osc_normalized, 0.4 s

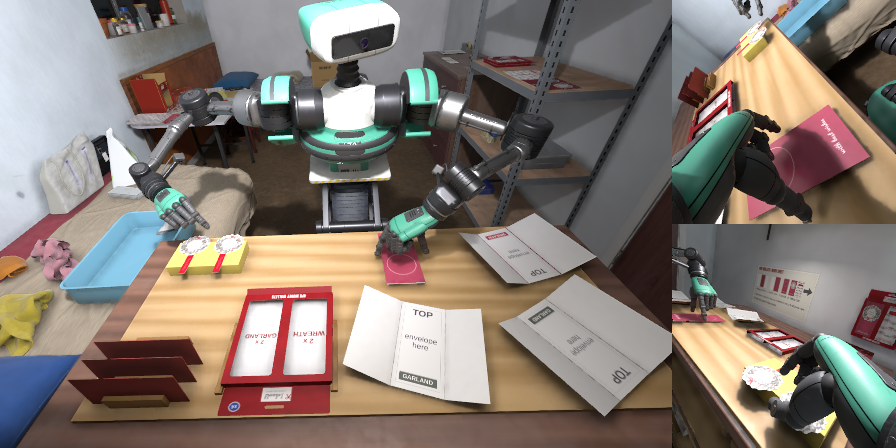R 379 -390 80, 17 62 -76, 76 41 50, 19, tips 15 23 124, 15 71 126, 6 43 74, -10 41 66, -21 39 60. L 461 108 34, 0 0 -100, -1 100 0, 71, tips 15 12 123, 15 -105 124, 6 -43 75, -10 -40 66, -22 -39 60. Base. Camera 1009 -30 542, -80 -2 -60, 1 100 -5

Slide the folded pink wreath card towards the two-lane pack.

[0.000, 0.000, 0.000, 0.000, 0.000, 0.000, 0.60, 0.000, 0.000, 0.000, 0.000, 0.000, 0.000, 0.000, 0.000, 0.000, 0.000, 0.000, 0.000, 0.000, 0.000, 0.000, 0.001, -0.001, -0.049, 0.000, 0.000, 0.000, -0.48, 0.000, 0.000, 0.000, 0.000, 0.000, 0.000, 0.000, 0.000, 0.000, 0.000, 0.000, 0.000, 0.000, 0.000, 0.000, 0.000, 0.000, 0.000]
